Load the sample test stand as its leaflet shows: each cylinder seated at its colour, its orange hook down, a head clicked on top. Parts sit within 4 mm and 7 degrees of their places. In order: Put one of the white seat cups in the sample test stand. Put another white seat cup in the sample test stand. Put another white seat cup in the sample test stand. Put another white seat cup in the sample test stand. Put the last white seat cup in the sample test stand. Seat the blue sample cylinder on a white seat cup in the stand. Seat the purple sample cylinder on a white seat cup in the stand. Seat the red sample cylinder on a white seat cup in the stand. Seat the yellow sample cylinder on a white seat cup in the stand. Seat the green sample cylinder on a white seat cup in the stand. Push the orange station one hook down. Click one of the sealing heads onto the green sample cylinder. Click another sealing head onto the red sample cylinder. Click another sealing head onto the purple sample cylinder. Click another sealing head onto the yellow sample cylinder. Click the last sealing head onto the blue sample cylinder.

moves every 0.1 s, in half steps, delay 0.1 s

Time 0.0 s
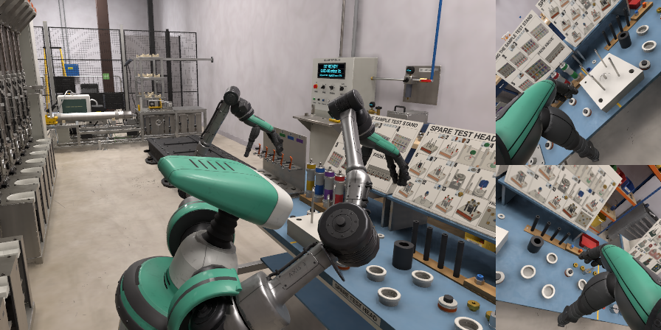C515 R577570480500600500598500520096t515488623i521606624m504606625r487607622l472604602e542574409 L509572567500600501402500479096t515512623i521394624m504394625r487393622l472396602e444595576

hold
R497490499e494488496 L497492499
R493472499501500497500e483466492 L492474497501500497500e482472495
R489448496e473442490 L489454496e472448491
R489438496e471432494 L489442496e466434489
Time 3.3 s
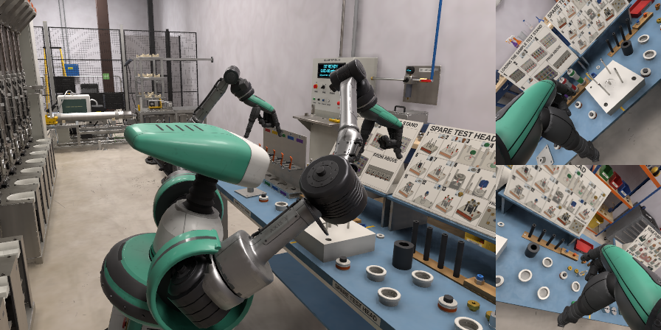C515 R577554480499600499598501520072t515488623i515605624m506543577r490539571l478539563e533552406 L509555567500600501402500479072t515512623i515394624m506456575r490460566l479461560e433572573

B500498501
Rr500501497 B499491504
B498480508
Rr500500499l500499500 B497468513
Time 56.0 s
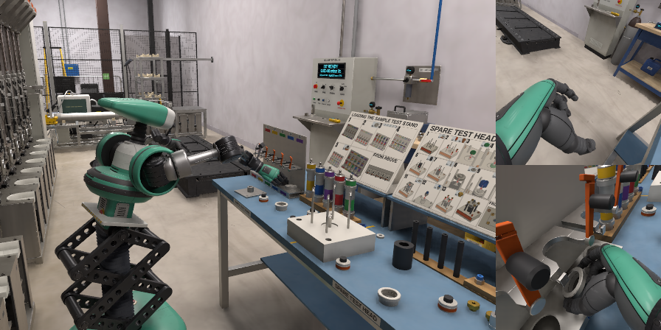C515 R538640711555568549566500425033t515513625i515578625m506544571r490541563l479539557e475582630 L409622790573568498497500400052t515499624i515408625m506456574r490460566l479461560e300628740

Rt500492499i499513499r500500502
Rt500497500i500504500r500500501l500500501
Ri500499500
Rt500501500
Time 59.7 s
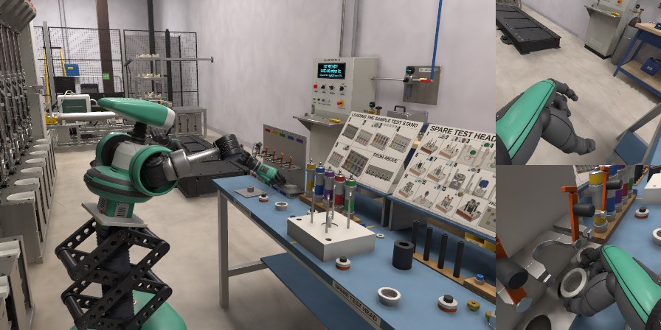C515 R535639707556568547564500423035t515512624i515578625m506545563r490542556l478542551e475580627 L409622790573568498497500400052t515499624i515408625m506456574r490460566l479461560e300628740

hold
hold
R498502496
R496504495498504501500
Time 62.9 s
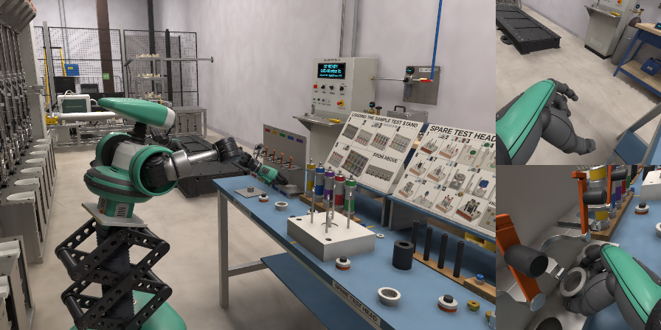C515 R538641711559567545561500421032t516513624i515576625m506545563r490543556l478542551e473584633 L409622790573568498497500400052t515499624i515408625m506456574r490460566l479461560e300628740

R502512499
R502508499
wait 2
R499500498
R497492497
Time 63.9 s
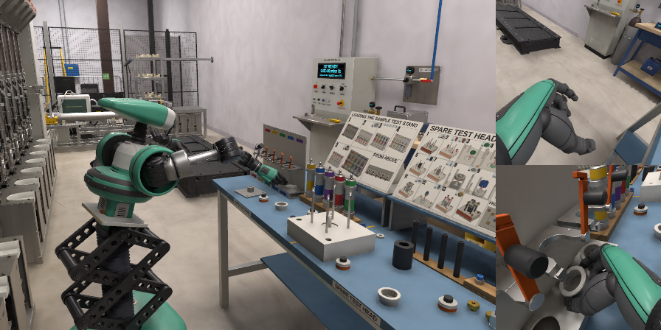C515 R537640710559567545561500421032t514513624i515576625m506545563r490543556l478542551e474583631 L409622790573568498497500400052t515499624i515408625m506456574r490460566l479461560e300628740

R489500490
R487502491
R488504492
R488506492e499492498
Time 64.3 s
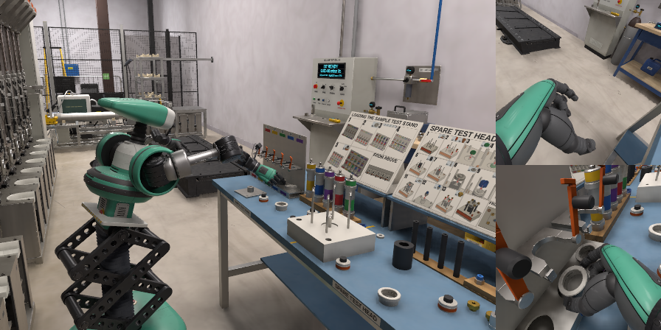C515 R534640708559567545561500421032t517514625i515577625m506545563r490543556l478542551e475581629 L409622790573568498497500400052t515499624i515408625m506456574r490460566l479461560e300628740

R489508496
R492508497
hold
R499502498t499517497i502484497
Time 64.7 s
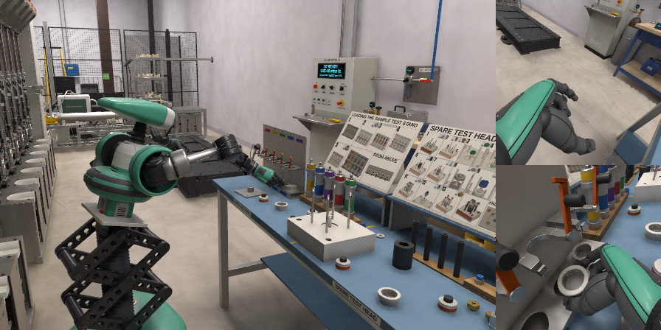C515 R533641707559567545561500421029t515515624i515574625m506545563r490543556l478542551e474581629 L409622790573568498497500400052t515499624i515408625m506456574r490460566l479461560e300628740

hold
hold
hold
R502502499t500508499i500492499
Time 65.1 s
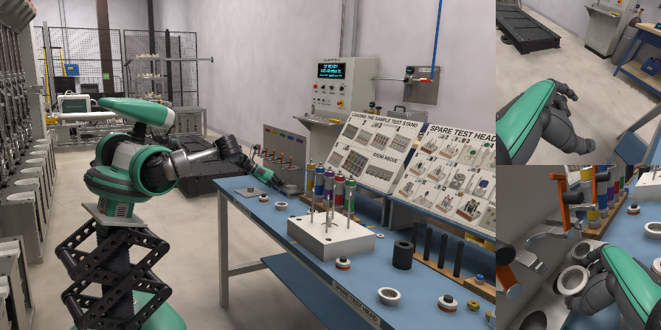C515 R533641707559567545561500421029t514516624i516574625m506545563r490543556l478542551e474581629 L409622790573568498497500400052t515499624i515408625m506456574r490460566l479461560e300628740

R502504499t501500500i499500500
Rt500499500i500501500
Rt500499500i501502500
R500500500t499498500i501502500
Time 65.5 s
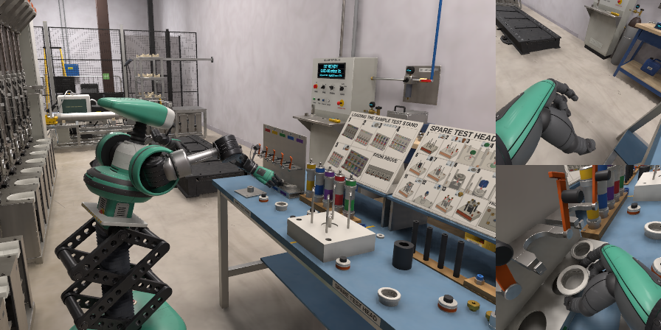C515 R533642707559567545561500421032t515514624i515577625m506545563r490543556l478542551e475581629 L409622790573568498497500400052t515499624i515408625m506456574r490460566l479461560e300628740

Rt499497500i500502500
R498494501501504502500t499491500i500509500m500499504r500499504l500498502
R498488501499506503500t499487500i499511500m500498507l501497503
R498484501499506503500t500491500m500498507r500498507l501498505
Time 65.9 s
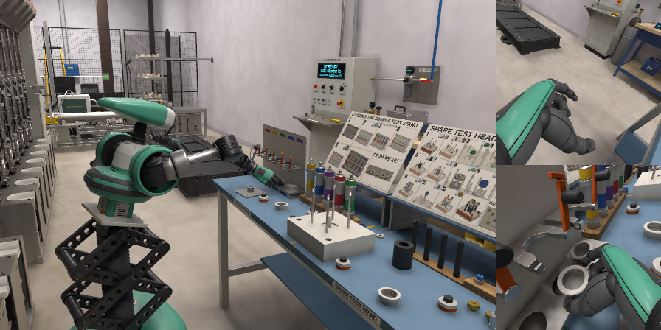C515 R533641707559568544559500419043t515506624i515585625m506543567r490542559l478540553e474581629 L409622790573568498497500400052t515499624i515408625m506456574r490460566l479461560e300628740

R500484500500506500500t500498500m500500506l501500504
R500490500m500501504r500500503l500500503
Rt500502500i500501500m500501503r500500502
Rr500500502l500500502
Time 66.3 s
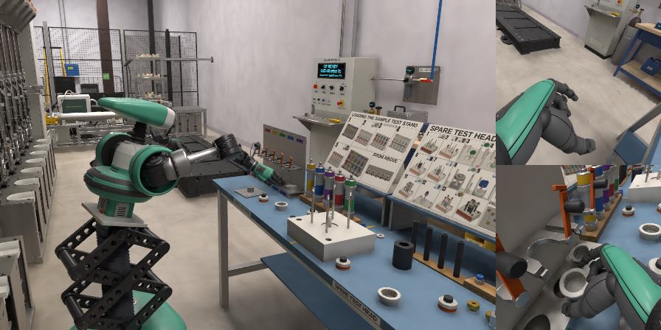C515 R533639707560568542557500418047t515504624i515589625m506544574r490541565l478539558e474580630 L409622790573568498497500400052t515499624i515408625m506456574r490460566l479461560e300628740

Rm500500501r500500502
R500498500r500500502l500500502
Rt500506500i500493500
Rt500511500i500488500
Rt500512500i500487500
Rt500511500i500488500
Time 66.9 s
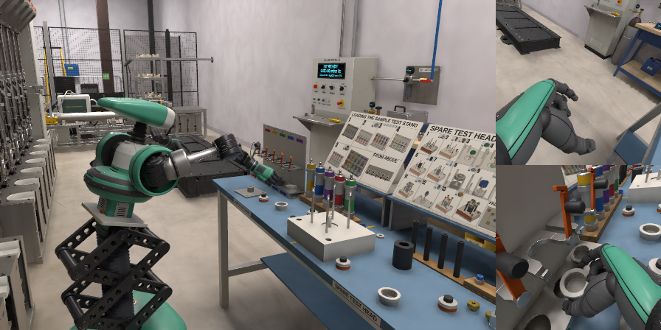C515 R533639707560568542557500418035t515512624i515580625m506544574r490541566l478539560e474580630 L409622790573568498497500400052t515499624i515408625m506456574r490460566l479461560e300628740

Rt501502500i501497500
Rt501508499i501491499m500500498r500500498l501500498
Rt501514498i502485498m500500497r500500497
Rt501516498m500500497l501501497
Rt501518498i502483497m500500497r500500497
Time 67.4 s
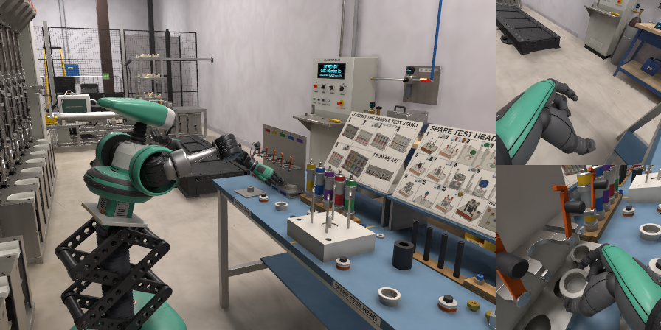C515 R533639707560568542557500418034t515512624i515579625m506544571r490541564l479540557e474580630 L409622790573568498497500400052t515499624i515408625m506456574r490460566l479461560e300628740

Rt501517498m500500497r500500497l501500497
R501492502m500500497r500500497l500500498
R504484505502500495500m500500497r500500497l500500498
R508482507505500491500m500500497r500500497l500500498
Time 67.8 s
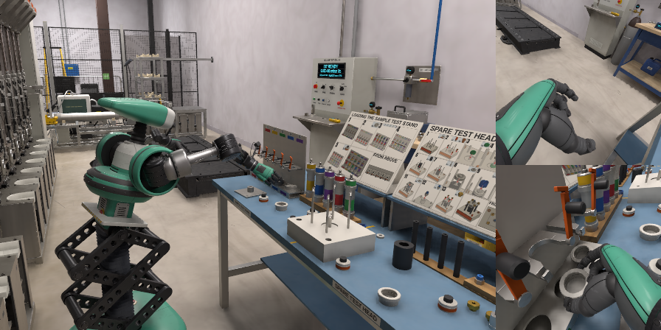C515 R533637708562566543557500418034t515512624i515578625m506544567r490540560l479540554e474580630 L409622790573568498497500400052t515499624i515408625m506456574r490460566l479461560e300628740

R511492510505500487500
R515502513507500486500m500500497r500501497l500501498
R513508514507500486500
R509504509506500489500
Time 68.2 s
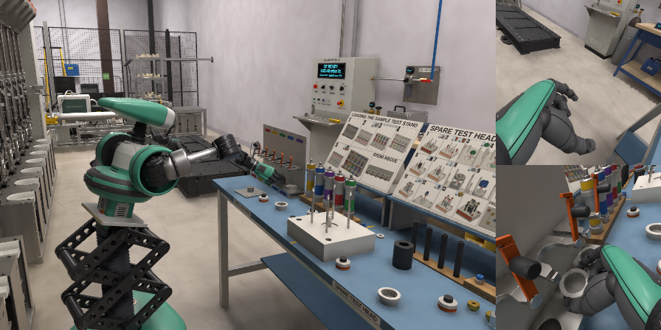C515 R536637710567560545557498418034t515512624i516578625m506544564r490541557l478541552e473581633 L409622790573568498497500400052t515499624i515408625m506456574r490460566l479461560e300628740

R504500505m500501499r500501499l500501499
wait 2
Rr499501499
hold
R504500500502500499500
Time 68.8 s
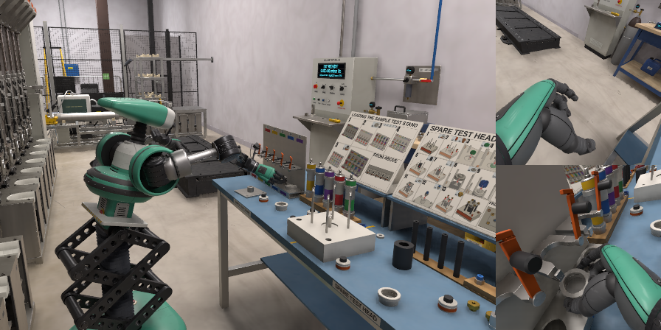C515 R537637711568557546557498418034t515512624i516578625m506545563r490542556l478542551e473582634 L409622790573568498497500400052t515499624i515408625m506456574r490460566l479461560e300628740

R507500501
R509504500502500499500
R505506502
R503506501
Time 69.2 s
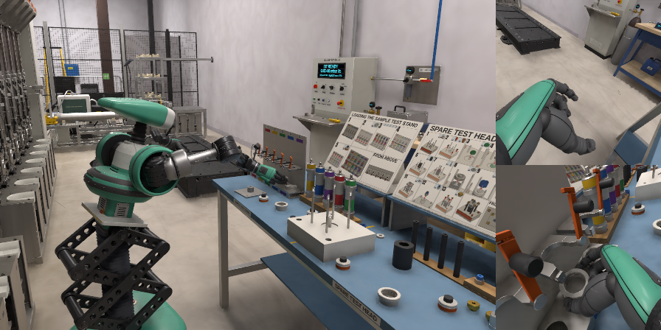C515 R538638711568556546557498418034t515512624i516578625m506545563r490543556l478542551e473583634 L409622790573568498497500400052t515499624i515408625m506456574r490460566l479461560e300628740

R500506500
R499504498
R497504497
R495502498
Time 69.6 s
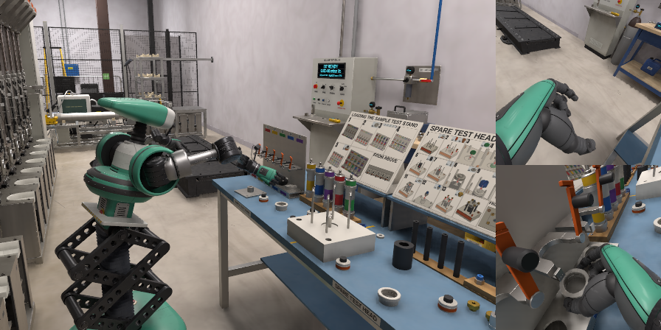C515 R538639711568556546557498418034t515512624i516578625m506545563r490543556l478542551e473584634 L409622790573568498497500400052t515499624i515408625m506456574r490460566l479461560e300628740

R494502496
hold
hold
hold
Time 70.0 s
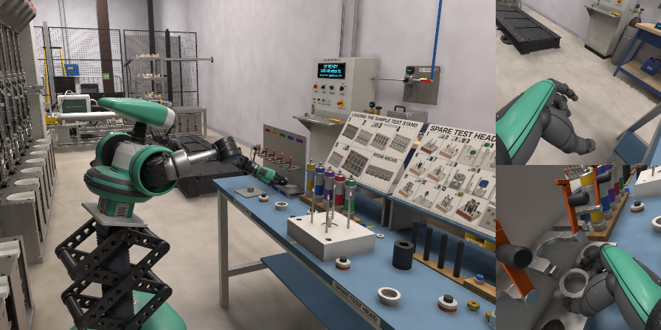C515 R537639710568556546557498418034t515512624i516578625m506545563r490543556l478542551e473583634 L409622790573568498497500400052t515499624i515408625m506456574r490460566l479461560e300628740

R500500500497500508500
R503500501493500514500
R505502502493500519500
R505506502492500517500
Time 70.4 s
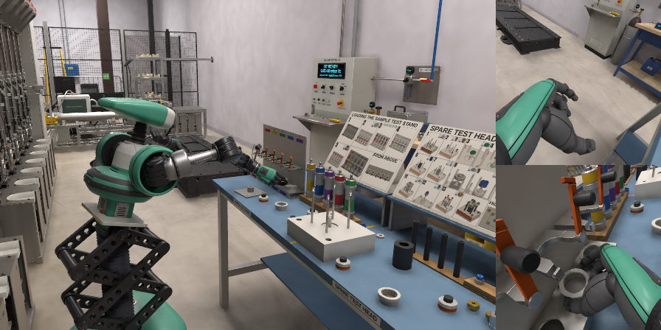C515 R538640711563564544557501418034t515512624i516578625m506545563r490543556l478542551e473584634 L409622790573568498497500400052t515499624i515408625m506456574r490460566l479461560e300628740

R503508503494500511500
R501508502
R500506500
hold
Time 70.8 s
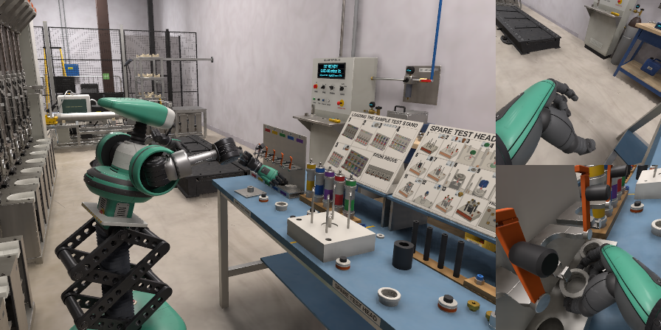C515 R538642711561567543557501418034t515512624i516578625m506545563r490543556l478542551e472585635 L409622790573568498497500400052t515499624i515408625m506456574r490460566l479461560e300628740

hold
Rt501509499i500492499
R500502500t499500500i499500500
Rt500499500i500501500
Rt500499500i500502500
Rt500498500i500502500
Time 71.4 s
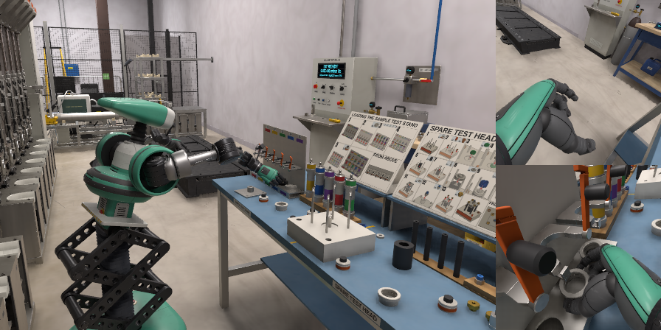C515 R538642711561567543557501418037t515510624i516580625m506545563r490543556l478542551e472585635 L409622790573568498497500400052t515499624i515408625m506456574r490460566l479461560e300628740

Rt500498500i500503500
R500502500t499493500i499509500m500499504r500500503l500499503
Rt499493500i499510500m500498507r500499504
Rt499494500i499510500m500498507r500498507l501498506
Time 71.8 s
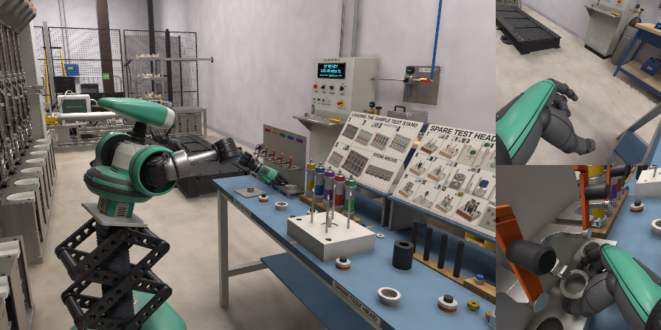C515 R538642711561567543557501418043t515506624i516585625m506544565r490542557l478541553e472585635 L409622790573568498497500400052t515499624i515408625m506456574r490460566l479461560e300628740

Rt499496500m500500506
Rt499498500i498504500m500501504r500500504l500500503
Rt500502500i499499500m500501503r500500503l500500503
R496492495t500510500i500491500m500501500r500500501l501500501
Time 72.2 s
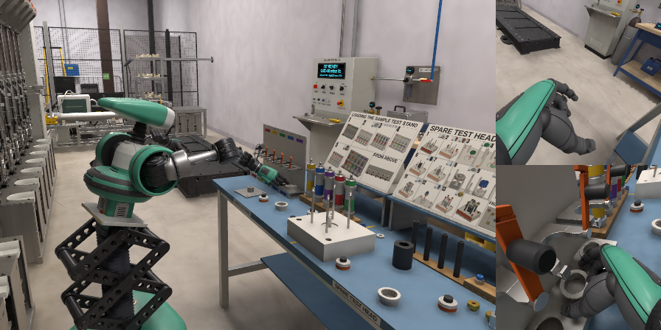C515 R538642711561567543557501418051t515501624i516592626m506543573r490541564l478540558e472585635 L409622790573568498497500400052t515499624i515408625m506456574r490460566l479461560e300628740

R486476489t500516500i500484500m500500497r500500497l501500498
R482466471t500517499i500483499r500500497
R487468447500502500500t500495500i500506500m500500502r500500502l500500501
R496480434498504501500r500499503l500499502
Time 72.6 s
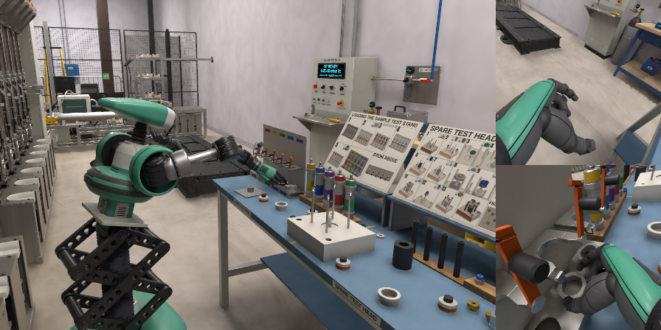C515 R536638707561567543557501418027t515518624i516575625m506544571r490541562l479540556e474580629 L409622790573568498497500400052t515499624i515408625m506456574r490460566l479461560e300628740

R503488439r500500502l500500502
R503494459496502502500r500500501l500500501
R502496479
hold
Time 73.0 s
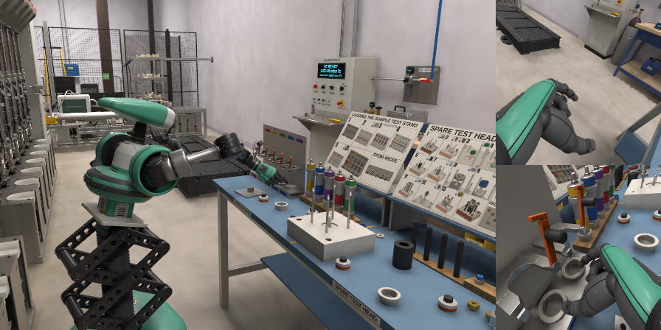C515 R536635696561568540555500417046t515505625i516588626m506544574r490540565l478539559e476577621 L409622790573568498497500400052t515499624i515408625m506456574r490460566l479461560e300628740

hold
hold
R510500493t500502500i500499500
R522500486t500508500i500493500
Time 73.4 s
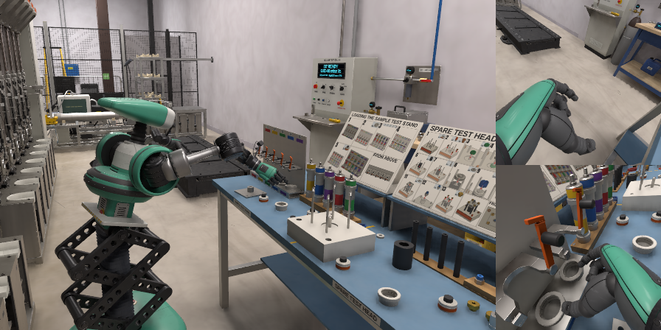C515 R537635696561568540555500417045t515506625i516588626m506544574r490540566l478539559e477577621 L409622790573568498497500400052t515499624i515408625m506456574r490460566l479461560e300628740

R530500480t500511500i500489500
R532500479502498499500t500510500i500490500
R530500480t500510500i500489500
R525498482t500509500i500494500
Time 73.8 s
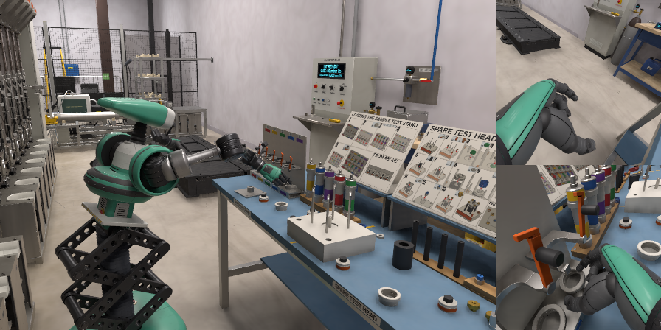C515 R543636692561568541556500417025t515519625i516574626m506544574r490540566l478539559e478578617 L409622790573568498497500400052t515499624i515408625m506456574r490460566l479461560e300628740

R515498489t500503500i500494500
Rt500503500
Rt500502499i500495499
Rt500508498i500491498m500500498r500500499l501500499
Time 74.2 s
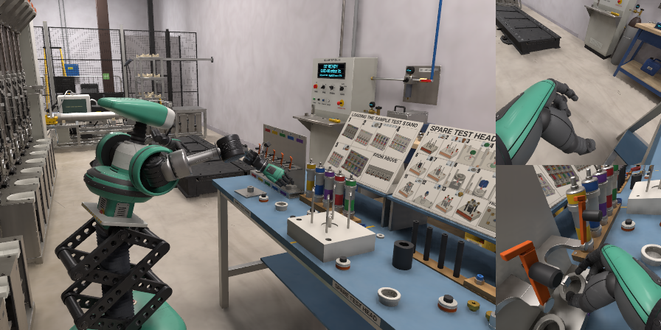C515 R544636691561568541556500417017t515524624i516568625m506544574r490540566l478539559e478578616 L409622790573568498497500400052t515499624i515408625m506456574r490460566l479461560e300628740

Rt500501500i499500500m500500501r500500501l501500500
Rm500500501r500500501
hold
R498504501i500501500
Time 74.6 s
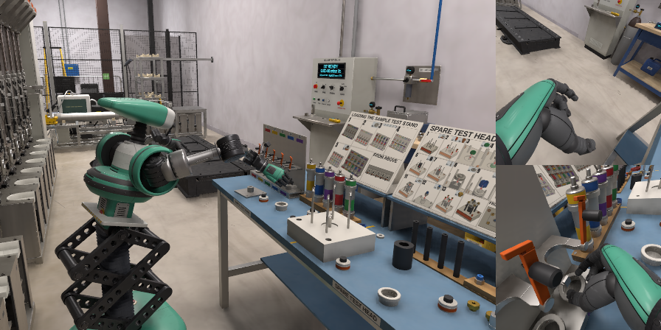C515 R544636691561568541556500417017t515524624i515569626m506544574r490540566l479539559e478578616 L409622790573568498497500400052t515499624i515408625m506456574r490460566l479461560e300628740

R498510501
R500512500
R500510500
R499510498
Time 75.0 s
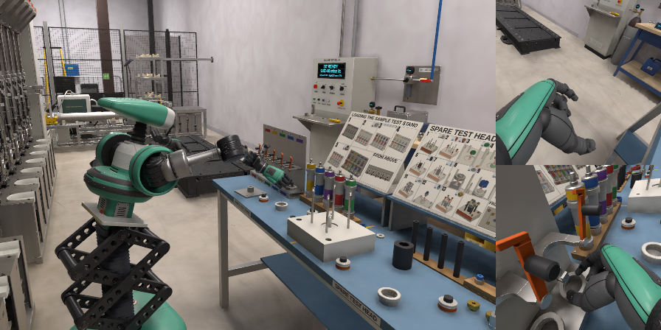C515 R544638691561568541556500417017t515524624i515569625m506544574r490540566l479539559e478579617 L409622790573568498497500400052t515499624i515408625m506456574r490460566l479461560e300628740

R499510498
R500508500
R500506500
hold
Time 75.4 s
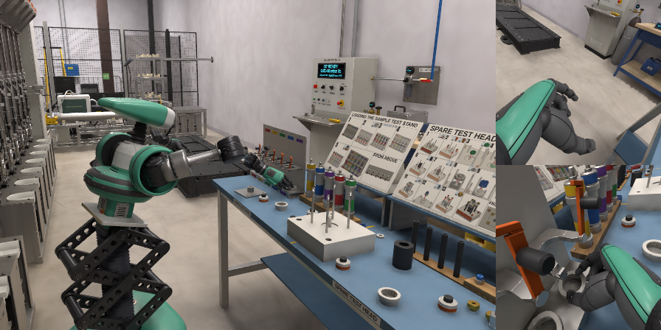C515 R544639691561568541556500417017t515524624i515569625m506544574r490540566l479539559e478580617 L409622790573568498497500400052t515499624i515408625m506456574r490460566l479461560e300628740

hold
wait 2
R482482490t500498500i499504500
R462466480t500492500i499511500
R436452466500498500500t500487500i500515500
